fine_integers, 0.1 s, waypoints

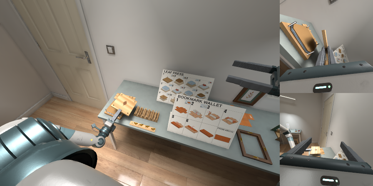R 659 -59 574, 11 99 -10, 99 -11 0, 128. L 496 471 108, 99 16 -2, 6 -29 96, 11. Base. Camera 124 46 833, 60 39 -70, 54 -84 0
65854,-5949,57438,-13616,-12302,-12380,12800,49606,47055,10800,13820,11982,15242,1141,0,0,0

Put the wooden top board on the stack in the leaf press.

65824,-6038,57451,-13609,-12301,-12398,12800,47165,53861,8774,11505,13041,13279,0,-22,-43,-5
